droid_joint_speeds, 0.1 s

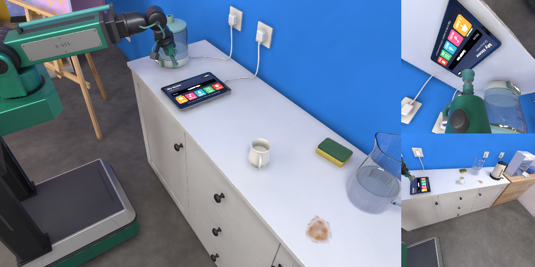R joints 18 97 11 11 0 -80 -68, 576 -174 941, 27 -9 -96, -73 63 -27, 40. Torso joints 566. Camera 119 -1085 1535, 39 62 -69, 85 -53 0

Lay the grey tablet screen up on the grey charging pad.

done
